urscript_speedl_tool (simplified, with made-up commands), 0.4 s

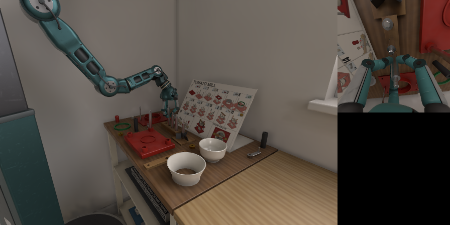R -3 327 930, 0 100 0, -99 0 13, 8, tips 0 -10 151, 13 7 151, -11 6 152. Base. Camera 420, 0 32 95, 100 1 0

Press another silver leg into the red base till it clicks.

speedl(in_tool([0.053, 0.028, -0.110, 0.01, -0.01, 0.03]), a=5)
rq_move(187)
set_thumb([0.000, 0.000, 0.000])
set_index([0.000, 0.000, 0.000])
set_middle([0.000, 0.000, 0.000])
set_base([0.000, 0.000, 0.000])
